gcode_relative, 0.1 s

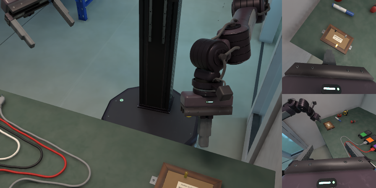R 465 -160 265, 36 75 -56, 90 -44 -2, 110. L 567 255 93, 47 13 -87, 35 -93 5, 0. Camera 1029 224 694, -68 -18 -71, -26 96 0

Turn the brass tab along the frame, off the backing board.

T2 G91 G1 X7.1 Y-1.1 Z-7.8 A-0.4 B2.0 C3.6 S0.0
